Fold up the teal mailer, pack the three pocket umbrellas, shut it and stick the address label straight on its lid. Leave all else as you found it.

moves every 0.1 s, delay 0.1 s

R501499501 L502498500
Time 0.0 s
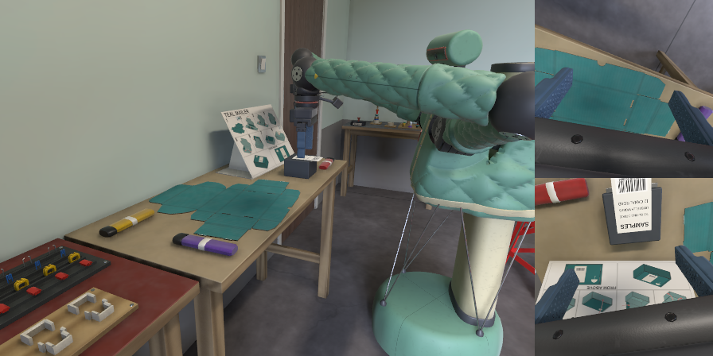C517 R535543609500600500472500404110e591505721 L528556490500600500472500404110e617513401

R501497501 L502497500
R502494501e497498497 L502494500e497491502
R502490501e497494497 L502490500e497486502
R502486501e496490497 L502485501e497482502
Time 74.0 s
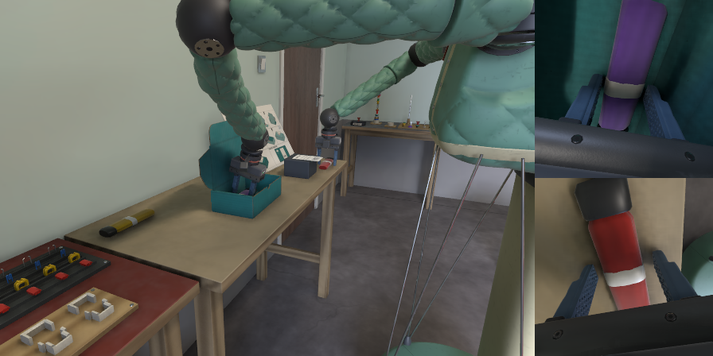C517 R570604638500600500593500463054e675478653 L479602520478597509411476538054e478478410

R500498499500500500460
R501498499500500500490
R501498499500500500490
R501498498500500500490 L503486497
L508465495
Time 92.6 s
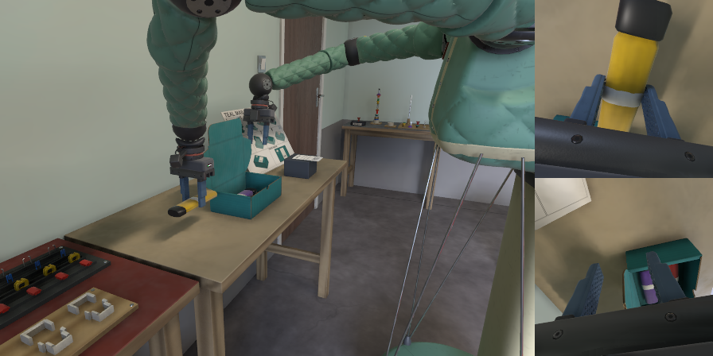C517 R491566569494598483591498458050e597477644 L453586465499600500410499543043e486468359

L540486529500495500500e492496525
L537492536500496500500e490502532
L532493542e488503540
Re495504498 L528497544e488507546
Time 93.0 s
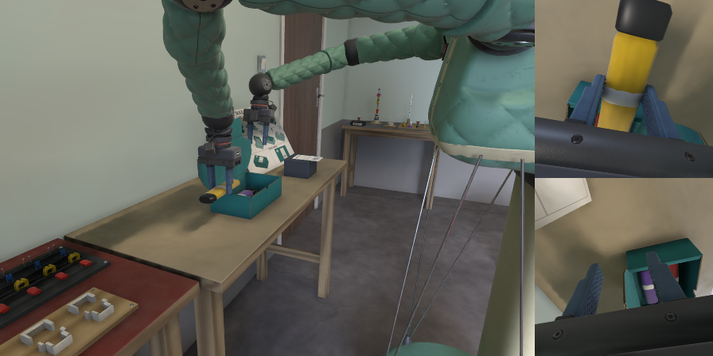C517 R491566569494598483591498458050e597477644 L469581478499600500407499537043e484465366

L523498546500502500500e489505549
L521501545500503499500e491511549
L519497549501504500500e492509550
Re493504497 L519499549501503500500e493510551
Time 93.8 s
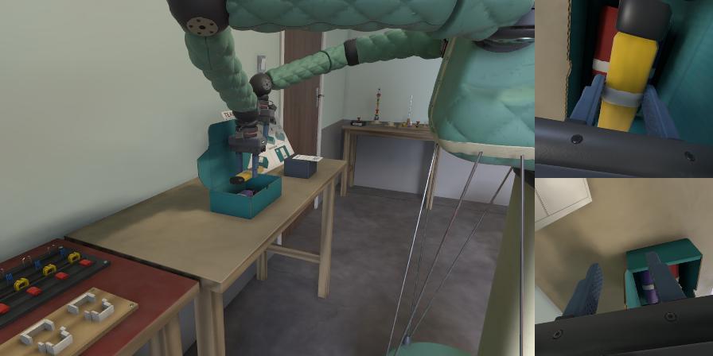C517 R491566569494598483591498458050e597477644 L485581516500600500409500542043e478469402

L500498497
hold
hold
hold
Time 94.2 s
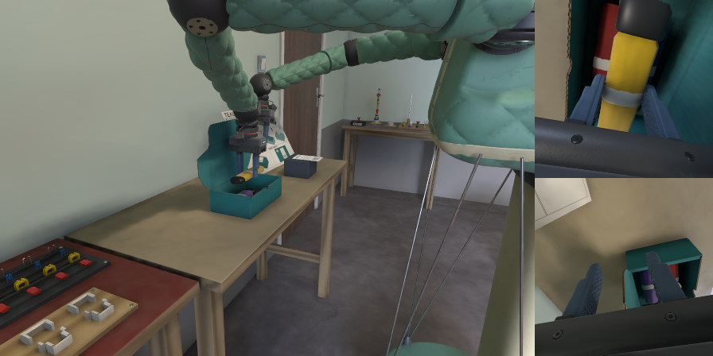C517 R491566569494598483591498458050e597478644 L485582516500600500409500542043e478469403

hold
L501499499
hold
hold
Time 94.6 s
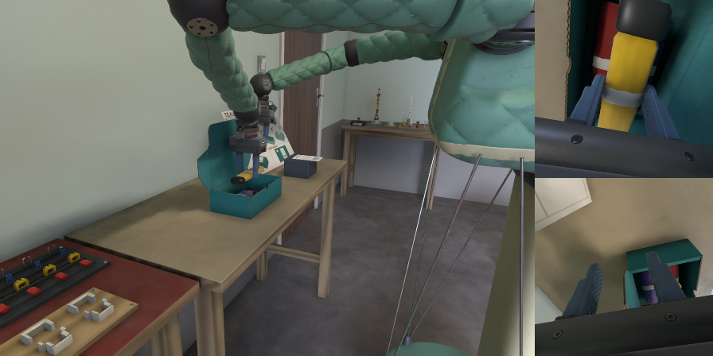C517 R491566569494598483591498458050e597478644 L485582516500600500409500542043e478469403

hold
L500509499
L500521499
L501530499
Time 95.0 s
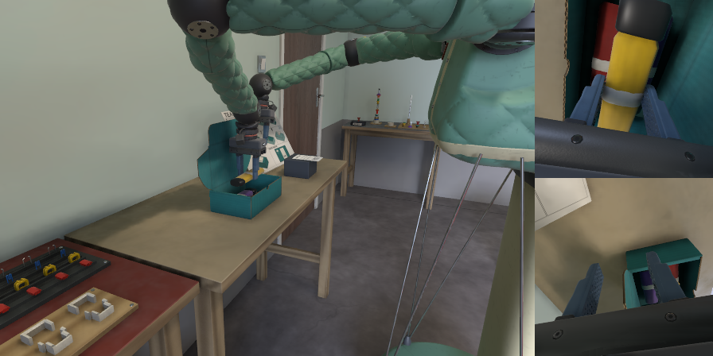C517 R491566569494598483591498458050e597478644 L485585516500600500409500542043e478470403

L501529499e501523513
L501524498e501519513
L501517498
L501509498
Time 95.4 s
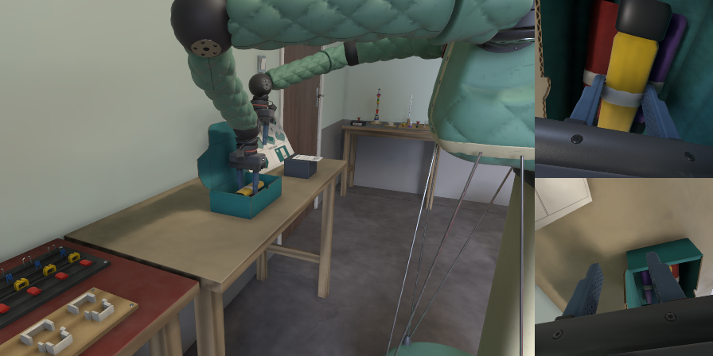C517 R491566569494598483591498458050e597477644 L485597516500600500409500542043e478477406

hold
L501499499
hold
L501499499500500500510
L501499499500500500509
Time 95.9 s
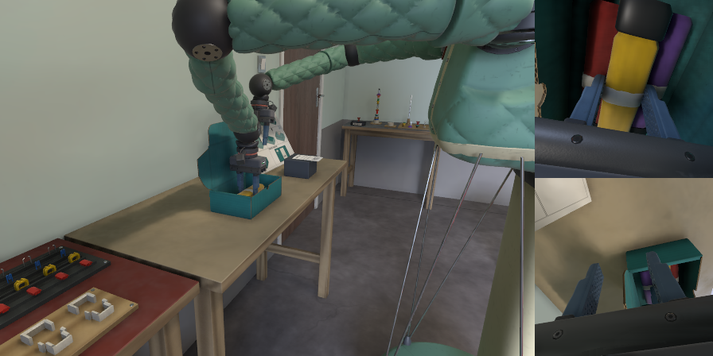C517 R491566569494598483591498458050e597478644 L485598516500600500409500542043e478479406

hold
hold
L500495499
L500475499
L501454498e499477493
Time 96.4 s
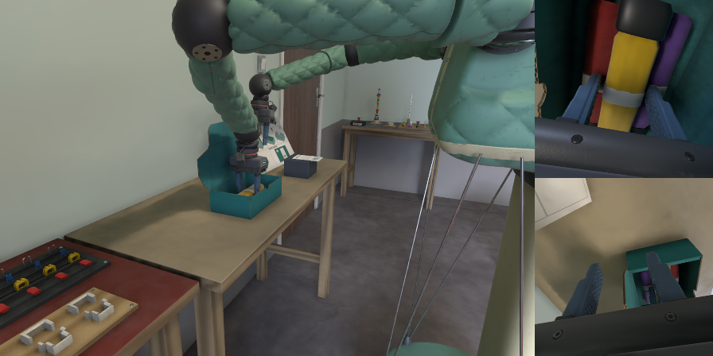C517 R491566569494598483591498458050e597478644 L485598516500600500409500542052e478479406

Re494505497 L502444491502499499500e500472482
Re494506497 L502445482504498497500e501476468
L498450473507494496500e504483453
Re493503497 L492454468508490495500e506489448
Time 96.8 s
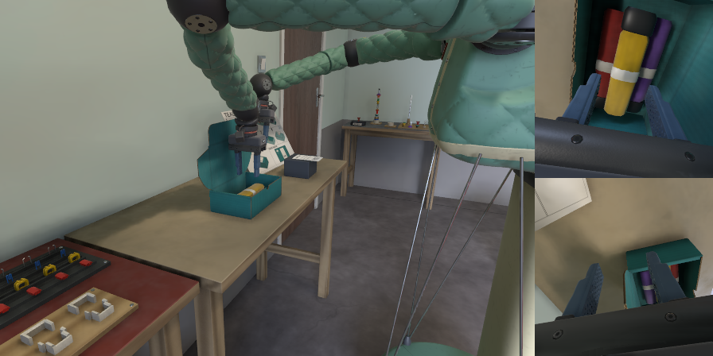C517 R491566569494598483591498458050e597478644 L485577513502600503409500541052e478467396

L484456467507488494500e508492448
R499497498 L476460469506490494500e509493456
R497501493 L467467471e509494464
R493499486 L460472474501500499500
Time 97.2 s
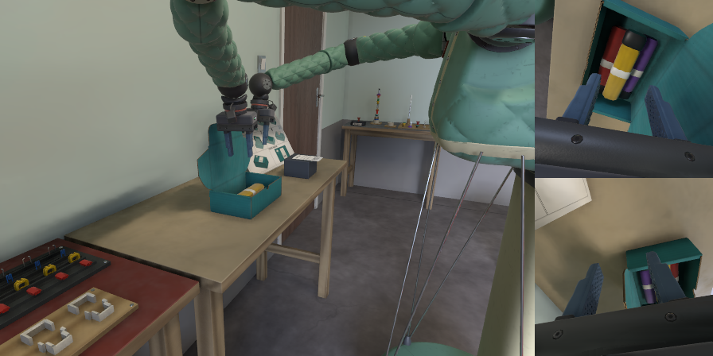C517 R491566569494598483591498458050e597477644 L479559500508599514404504527052e482461373

R490497483e477501489 L457481480500505501500
R490498482 L458493484501508501500
R491499482 L466508488501509501500
R492499482 L473519491501508502500
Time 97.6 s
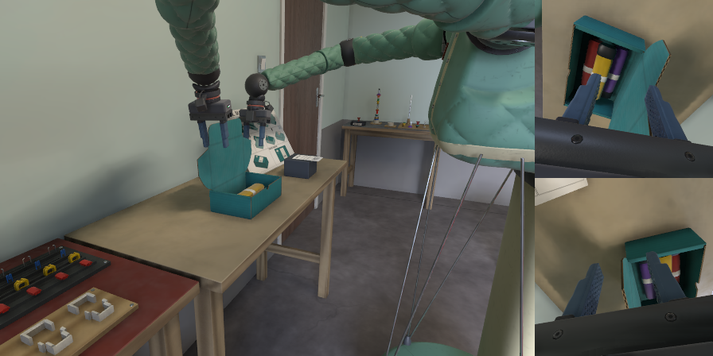C517 R487566563494598483591498458050e591478641 L461552491509598515405504532052e484459365

R495498488 L483531496500507502500e495522512
L490537498500505502500e495522514
Re494502496 L496526500500503501500e497518513
L499509500e497511509
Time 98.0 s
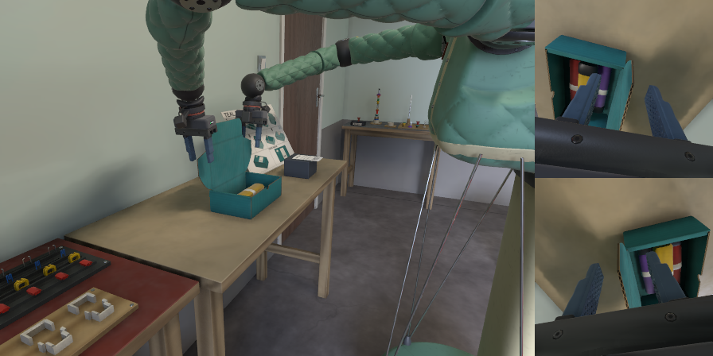C517 R484566558494598483591498458050e587479639 L453564489509598515409502541052e483466366

Le498504506
hold
hold
R500499499501500500460 L500499499500500500460
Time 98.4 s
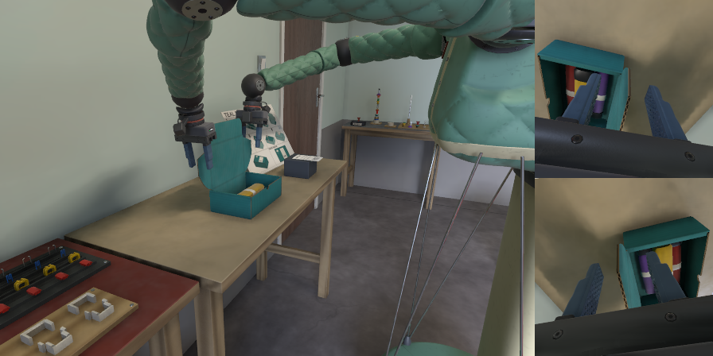C517 R484566558494598483591498458050e587478639 L452566489509598515409502542052e483468367

R500499499501500500460 L501499499500500500460
R501498499500500501460 L501499499500500500460
R501498499500500501466 L501498499
R502498499500500500500 L501498499500500500471
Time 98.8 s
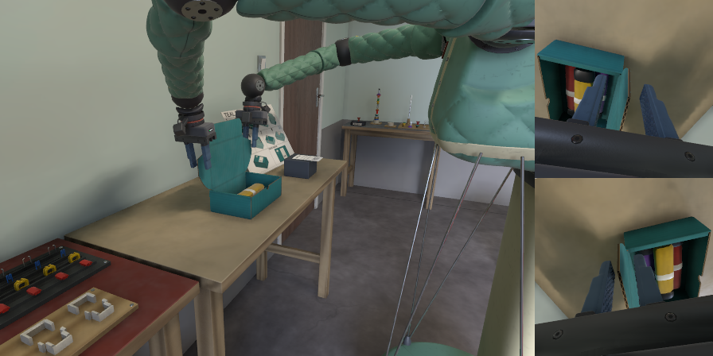C517 R484566558494598484591499458013e587478639 L452567489509598515409502542029e483468367

hold
hold
hold
R501498499500502500500 L502498499500498500500
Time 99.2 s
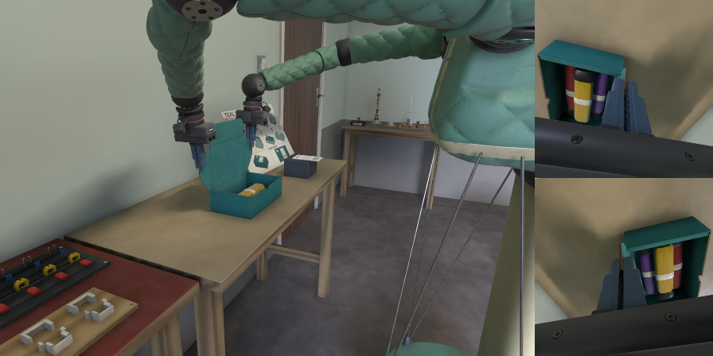C517 R484566558494598484591499458002e587478639 L452566489509598515409502542003e483468367

R505498497500514499500 L506498498499486500500
R509498494500526498500e496503498 L511498497499474499500e499498502
R511498491500533499500 L515498497499468499500e500494501
R511498489501533499500 L516498499499467500500
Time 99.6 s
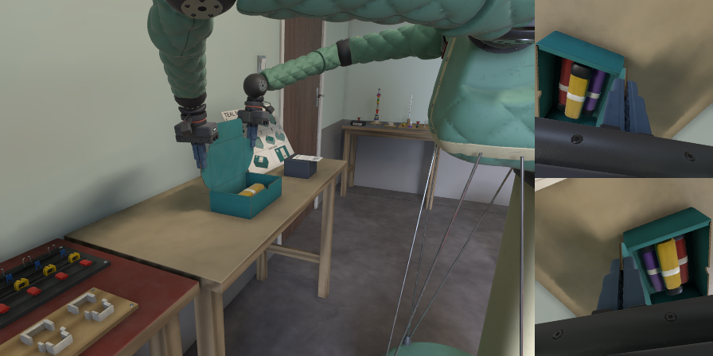C517 R486566557492599485581498442002e588478640 L454566488506599516403502524002e484466365

R510498488501534499500 L516498501499466500500
R508498487501533499500 L515498503499466499500
R506498486501534499500e487504493 L515498504499465499500e496498514
R505498485501534499500e483503491 L515498505499466500500e495497516
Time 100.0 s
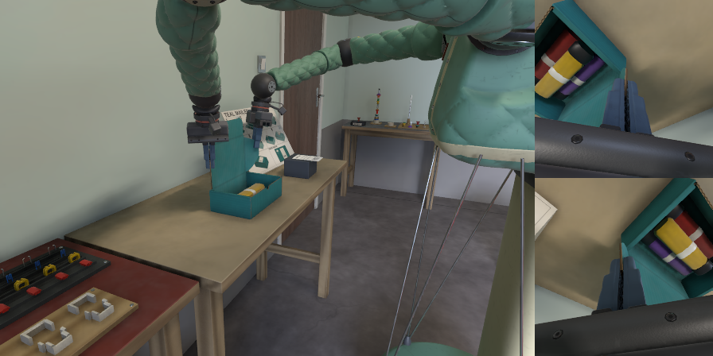C517 R490566553486599491544498410002e588479640 L460566489498599516403502476002e484464364

R503498485501534499500e481504489 L514498507499467500500e495499518
R502499484501534499500e479507488 L513498508499466500500e494502520
R500498485501534499500e478508486 L512498510499466500500e494503523
R499499485501533500500e478508486 L511499510499467501500e494504522
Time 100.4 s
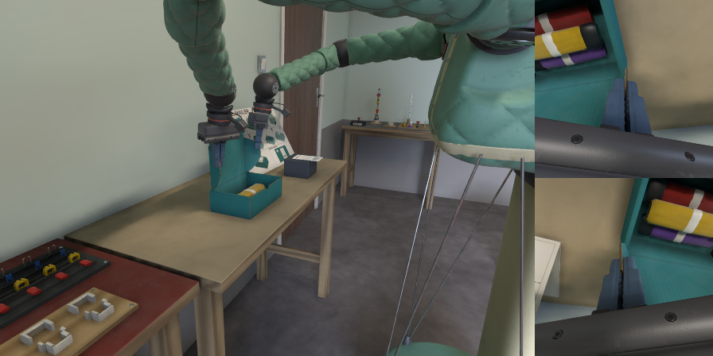C517 R491566547485599500496499400002e583479637 L465566491491599512426501433002e483461369

R500501484502531505500e480510487 L512501510502468505500e494506520
R504504484504528510500e484511488 L514504507505472509500e497509512
R509508486507519517500 L517508501509481516500e498512504
R514512489509508522500 L517512495511492521500
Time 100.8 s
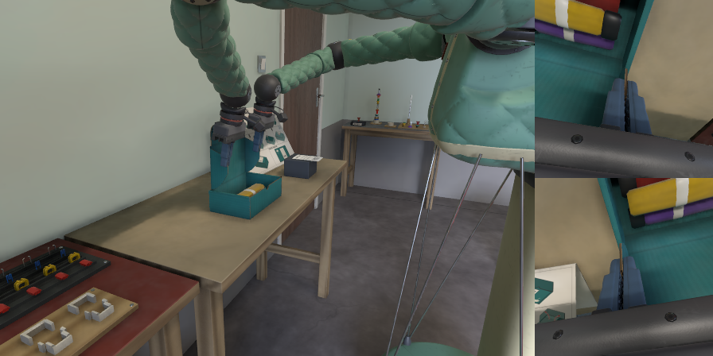C517 R491567541478597512449499414002e576483632 L470568495476597509467501406003e481463374

R516516491511502525500 L517515493512498524500
R515519492512500525500 L516518493512500525500
R513519493512500525500 L513519494511500525500e502543495
R511521494512500525500e492533489 L511520495511500525500e503545500
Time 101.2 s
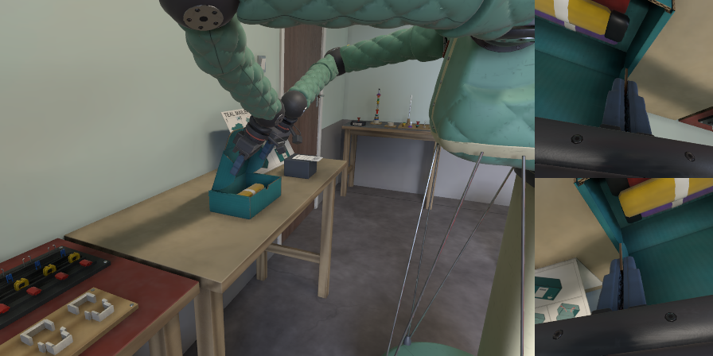C517 R497572538450583526447495415002e576490631 L476573493448583521470506405003e482473370

R509522496512500525500e491534486 L509521496512500526500e503548503
R508521496511500524500e491533485 L508519497511500524500e504545506
R506514497507500516500 L506512498507500515500
L504504499502500506500
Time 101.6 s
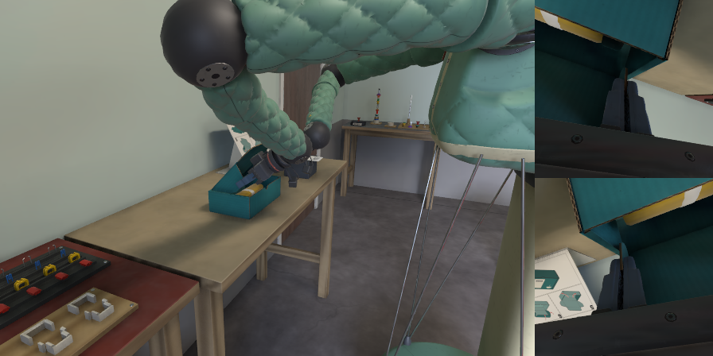C517 R500581536425555538449490414002e574503627 L479582491423555533467510406003e484491370

hold
hold
R501500500500500500540
R501500500500500500540
